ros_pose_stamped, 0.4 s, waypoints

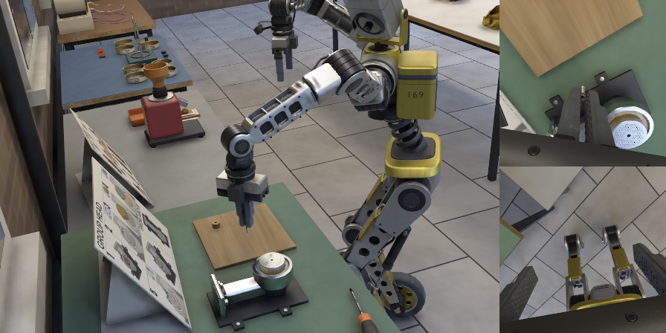R 341 9 1131, 0 0 -100, 0 -100 0, 110. L 293 651 980, 0 0 -100, -99 14 0, 7. Base. Camera -104 1718 1709, 29 -84 -46, -95 -28 -10
right_pose: {position: {x: 0.3413, y: 0.0091, z: 1.1309}, orientation: {x: -1.000, y: 0.000, z: 0.000, w: 0.000}}
right_gripper: {position: 0.1100}
left_pose: {position: {x: 0.2934, y: 0.6513, z: 0.9797}, orientation: {x: 0.654, y: -0.757, z: 0.001, w: 0.000}}
left_gripper: {position: 0.0074}
base: {forward: 0.0000, left: 0.0000, turn_left: 0.000}

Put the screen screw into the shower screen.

right_pose: {position: {x: 0.3415, y: 0.0090, z: 1.1309}, orientation: {x: -1.000, y: 0.000, z: 0.000, w: 0.000}}
left_pose: {position: {x: 0.2570, y: 0.6879, z: 0.9904}, orientation: {x: 0.801, y: -0.598, z: -0.002, w: 0.001}}
left_gripper: {position: 0.0001}
